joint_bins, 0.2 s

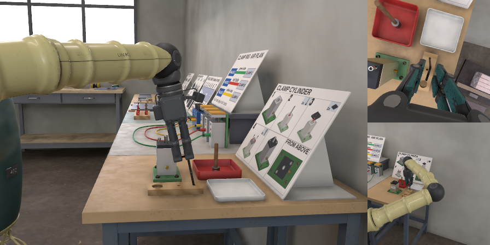R joints 117 42 80 106 -77 -84 -126, 735 -114 107, 20 7 -98, 16 -99 -4, 26. Torso joints 426. Camera 810 -923 315, -9 98 -16, 100 9 1

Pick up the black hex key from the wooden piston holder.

127 128 127 129 127 129 128 60 128
